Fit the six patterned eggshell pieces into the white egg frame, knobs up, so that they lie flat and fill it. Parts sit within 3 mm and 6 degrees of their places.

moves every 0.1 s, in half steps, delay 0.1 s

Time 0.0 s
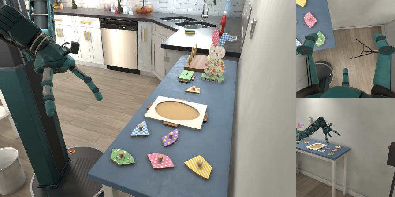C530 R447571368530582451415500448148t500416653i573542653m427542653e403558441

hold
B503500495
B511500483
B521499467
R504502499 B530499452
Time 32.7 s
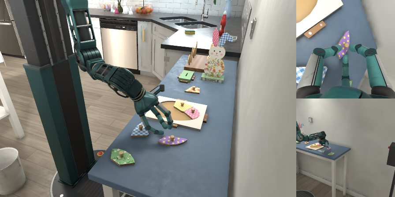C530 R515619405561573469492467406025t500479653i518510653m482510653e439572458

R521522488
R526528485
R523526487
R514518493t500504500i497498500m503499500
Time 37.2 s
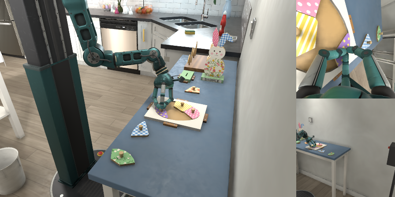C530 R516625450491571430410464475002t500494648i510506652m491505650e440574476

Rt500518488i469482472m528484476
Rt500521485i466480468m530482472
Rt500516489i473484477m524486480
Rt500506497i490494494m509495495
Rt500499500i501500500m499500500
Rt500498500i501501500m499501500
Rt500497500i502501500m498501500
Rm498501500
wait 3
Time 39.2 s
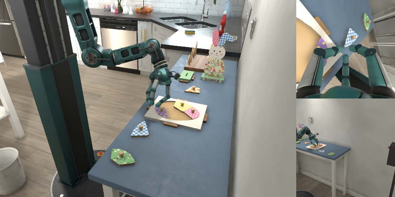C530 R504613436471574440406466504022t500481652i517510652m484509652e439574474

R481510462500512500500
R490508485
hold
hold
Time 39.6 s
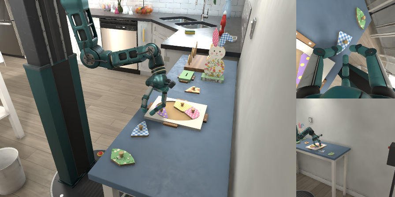C530 R499615426464575444407466515024t500480652i518510652m483510652e439574472

R502500499
hold
hold
R498506497
R493514490
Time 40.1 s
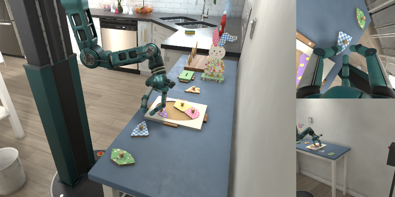C530 R499615426464575444407466515024t500480652i518510652m483510652e439574472

R487526480
R484534472499500498500
R481538472
R482536473
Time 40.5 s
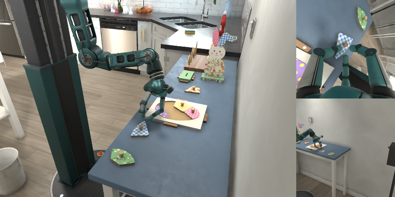C530 R497620422464574444407467515024t500480652i518510652m483510652e437574472

R487528477
R491520487t500502500i498499500m502499500
R496510493t500504500i496498500m504498500
R498504497
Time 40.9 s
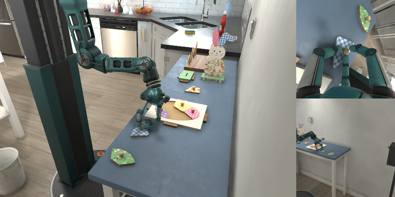C530 R494626418464574444407467516023t500481652i518510652m483510652e435574472

Rt500503501i496498500m504498500
Rt500503501i496497500m504498500
Rt500503501i496497500m499500500
Rt500504498i493496497m507496497
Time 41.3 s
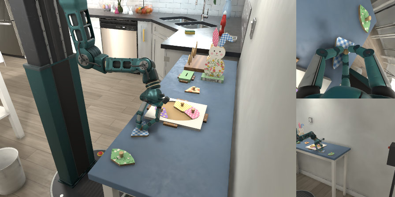C530 R494626417464574444407467515014t500486652i514508653m486508653e435574472

Rt500515491i479488486m521488486
Rt500525482i468482472m533481473
Rt500528481i465480468m535480469
R498494501t500524483i470483474m532481472
R501484502500498500500t500520487i468482472
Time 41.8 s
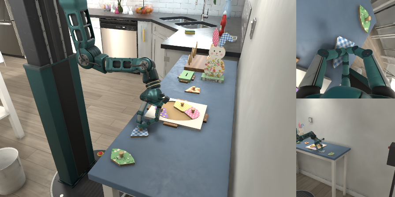C530 R494626417464574443407467515003t500492648i509505651m491505650e435574472

R514458507502478499500t500517489i469483473m529484476
R528440517503456498500t500512494i475486480m523487483
R540448524502436496500t500512493i474486479m524487482
R547466526502420496500t500515491i471484475m527485478
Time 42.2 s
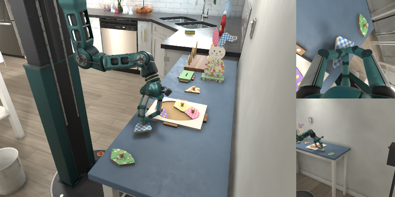C530 R497618419475575439405468499002t500493648i510506651m491505650e432575473

R551478526504416495500t500518488i468482470m530484474
R554486526505418497500t500519487i467481468m531483472
R554492526506416498500t500519488m531483472
R557496527506414498500m531483472
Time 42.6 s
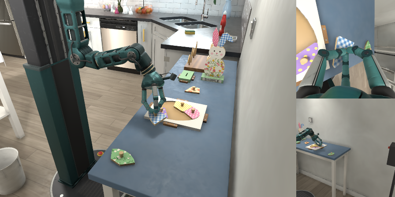C530 R509613425515577438422471445002t500493648i510506651m491505650e426575475

R558498526506414498500
R558502526507412500500t500518488i466482468m531483472
R559506523508412502500i466482467m532483472
R555512521508414502500i466482467m532484472
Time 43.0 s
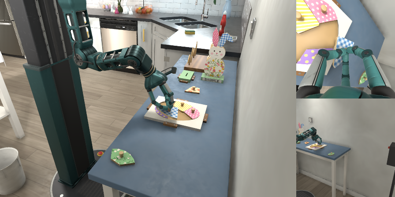C530 R522612432549579463472474408002t500493648i510506651m491505650e433574470

R546520518507428503500i466482467m532484472
R536526514504448502500t500518489i466482467m532484472
R520524508501472502500i466482467m532484472
R505516504i465482467m532484472
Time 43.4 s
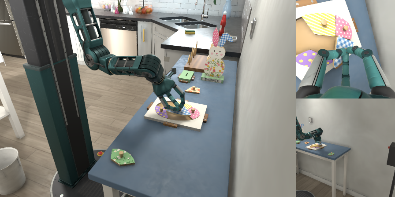C530 R533617437559580496523479405002t500493648i510506651m491505650e448571459

R498508501t500515491i467483470m530485475
Rt500510495i473487478m524489483
Rt500509495i473487478m524490483
R502500499i473487478m524490483
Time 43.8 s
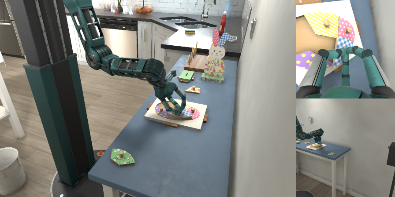C530 R533619437559581499527478406002t500493648i510506651m491505650e450570458

Ri473487478m524490483
Ri473487478m524490483
R498502501i473487478m524490483
R498506501497500499500t500509495i472487477m524490483
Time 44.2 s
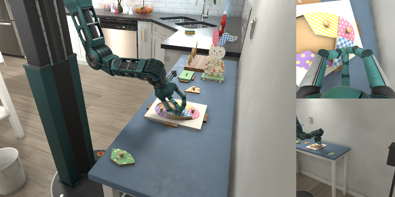C530 R533619437559581499527478406002t500493648i510506651m491505650e450570458

R498510501494500499500i472487477m524491483
R500512500497500499500i472487477m524491483
R501512497t500509496i472487477m524491483
R502506496i472487477m524491483
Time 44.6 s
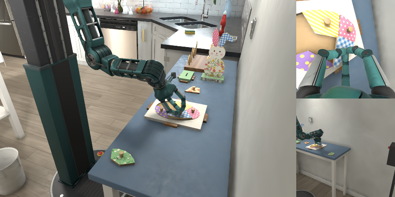C530 R533621437559580497527477407002t500493648i510506651m491505650e449570459

Ri472487477m525491483
R502502499498500497500i472487477m525491483
R500506500494500494500i472487476m525491483
R497510502490500492500i472487476m525491483
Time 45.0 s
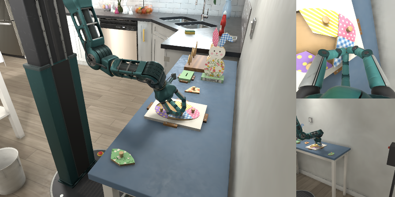C530 R534622437561579496527475407003t500492649i510506651m491505650e449570459

R497512502489500491500i471487476m525491483
R497512502488500489500i471487476m525491483
R497510502492500491500i471487476m525491483
Ri471487476m525491483
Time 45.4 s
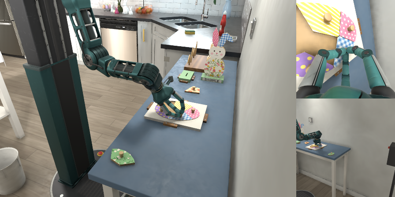C530 R533624437566574490525465409003t500492649i510506651m491505650e445572462

Rt500510495i470486474m526490481
Rt500513493i467484469m529489477
Rt501515491i464482465m532487474
Rt500508496i479490485m518493489
Rt500499500i500500501m501500500
Ri501501500m499501500
Rt500498500i502501500m498501500
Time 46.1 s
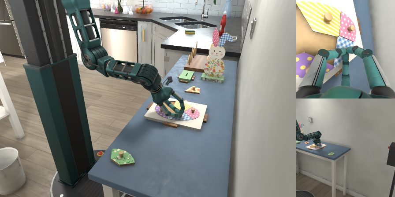C530 R533624437567574489524465410003t500493649i510506652m491505650e444572463

Rt500498500m498501500
hold
hold
hold
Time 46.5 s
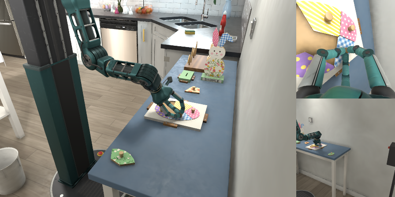C530 R533625437567574489524465410007t500490649i512507651m489506650e444572463

R498494501
R490486499i501501500
R464470490500508500500t500499501i502501500
R437456478500516500500t500494502i504502500m496502501
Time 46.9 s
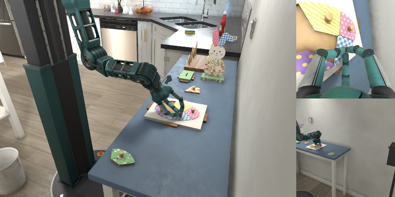C530 R531622437567574489524465409008t500490649i512507652m489506651e443572463

R414458459500528500500t500492503i505503501m494503502
R403468442500540500500t500492503
R401480432500546500500m496502501
R405488427500548500500
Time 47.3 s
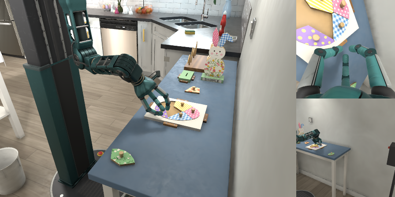C530 R512614426562574474502465406021t500482652i517510652m484509652e431574470

R405494424500548500500t500499500
R406496421500548500500t500499500
R405498420500548500500
R407502420498548501500
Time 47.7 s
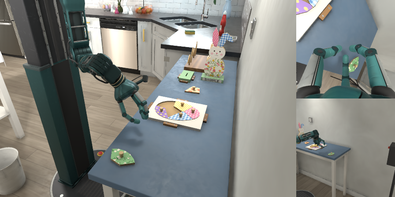C530 R491612409550574455469466411023t500480653i517510652m483510652e425575476

R416504426498546501500
R431506433500542500500
R454510449500530500500
R475510466498516501500
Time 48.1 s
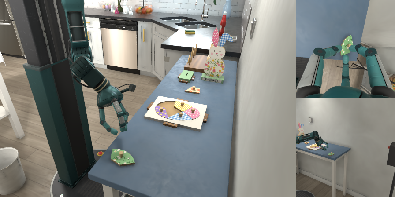C530 R474613394534574442443467425024t500480653i517510652m482510652e425575477

R489506483
hold
R500500500
hold
R502502499
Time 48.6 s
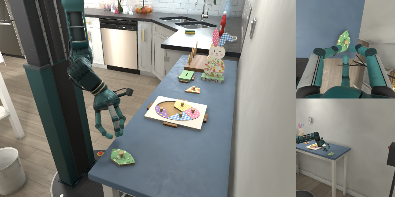C530 R472614391531574440440466427024t500480653i517510652m482510652e426575476

R504506495
R507512488
R510524479
R513534469
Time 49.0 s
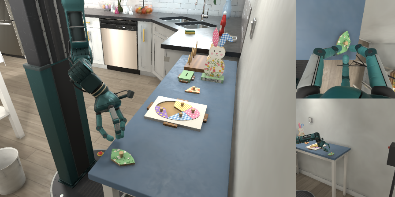C530 R473617389531574440440466428024t500480653i517510652m482510652e426575475

R515538468
R514536471
R512526478
R507518486t500503500i498499500m502499500
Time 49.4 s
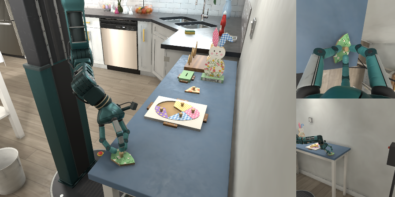C530 R476625382531574440440466427024t500480653i517510652m482510652e428574468

R504508492t500506500i496498500m504498500
R501504497
Rt500505500i496497500m504498500
Rt500505500i496497500m504497500
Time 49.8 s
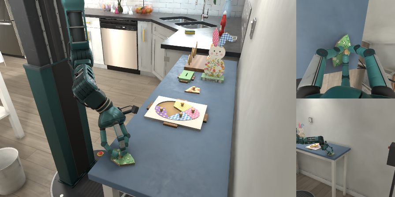C530 R477626381531574440440466427015t500485653i514508652m485508653e429574466

Rt500499500i496497500m500500499
Rt500506497i492496496m508495496
Rt500518490i478488485m522487485
Rt500527482i469482473m532481474
Rt500523486i473484479m528484479
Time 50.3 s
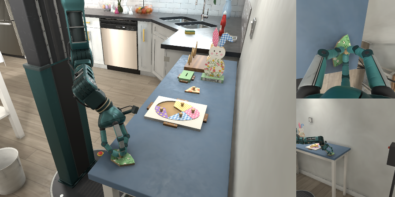C530 R477626381531573440440466428007t500489652i509505651m488507651e429574466

R501496502t500518488m524486482
R503484505i474485479m525486481
R514460524500492500500t500518489i473484478m526485480
R526442550499482503500t500519488i472484476m527485479
